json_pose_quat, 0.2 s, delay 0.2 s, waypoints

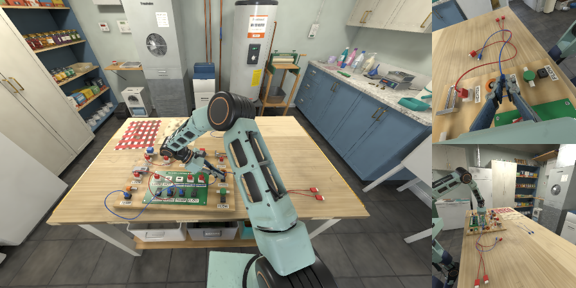R 431 149 72, 1 -75 -66, -100 -2 1, 9. Base. Camera 2 140 674, 73 5 -68, 6 -100 0
{"arm": {"position": [0.431, 0.149, 0.072], "rotation": [0.291, 0.652, -0.636, 0.293], "gripper": 0.009}, "base": [0.000, 0.000, 0.000]}

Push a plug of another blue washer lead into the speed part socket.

{"arm": {"position": [0.431, 0.149, 0.057], "rotation": [0.286, 0.655, -0.638, 0.287], "gripper": 0.000}}
